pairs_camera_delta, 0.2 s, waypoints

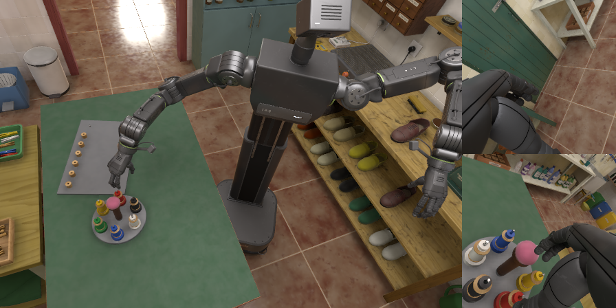R -383 89 1062, -12 60 79, -52 64 -57, 61, tips 13 2 105, 20 77 106, 5 76 106, -8 34 55, -18 33 49. L 547 136 881, -12 59 79, 18 -77 61, 81, tips 13 10 103, 18 -89 104, 3 -90 105, -11 -90 102, -24 -88 86. Base. Camera 1156, 12 -60 -79

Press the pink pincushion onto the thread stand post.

R: position x=+19 y=-23 z=+20 rotation rx=+0.3 ry=+0.3 rz=-0.4 grip=-1 thumb thumb_x=+0 thumb_y=+0 thumb_z=+0 index index_x=+0 index_y=+1 index_z=+0 middle middle_x=+0 middle_y=+1 middle_z=+0 ring ring_x=+0 ring_y=+0 ring_z=+0 little little_x=+0 little_y=+0 little_z=+0 | L: position x=+0 y=+0 z=+0 rotation rx=+0.0 ry=-0.1 rz=+0.0 | base forward=+0 left=+0 turn_left=+0.0
